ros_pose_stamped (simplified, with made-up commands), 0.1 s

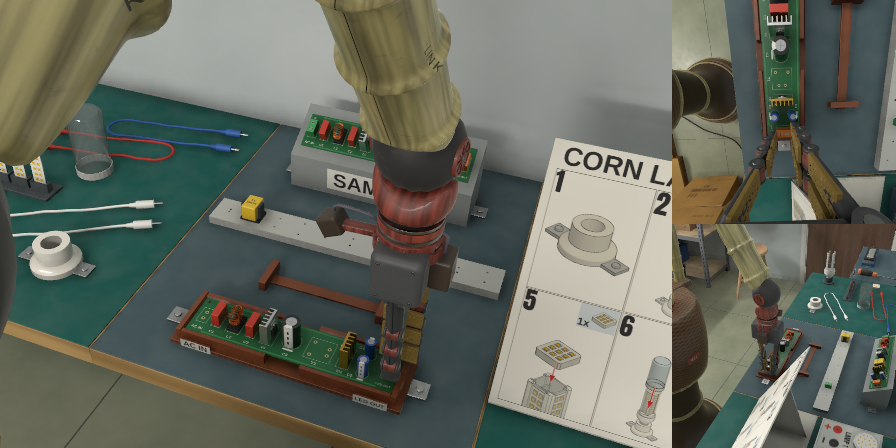R 538 39 910, 1 0 -100, 98 22 1, 21. Camera 54 -182 1520, 66 41 -63, 55 -84 2
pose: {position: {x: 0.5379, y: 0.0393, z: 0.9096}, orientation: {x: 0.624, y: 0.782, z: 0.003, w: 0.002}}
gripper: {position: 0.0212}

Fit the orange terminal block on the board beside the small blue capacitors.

pose: {position: {x: 0.5380, y: 0.0396, z: 0.9066}, orientation: {x: 0.624, y: 0.782, z: 0.003, w: 0.002}}
gripper: {position: 0.0173}
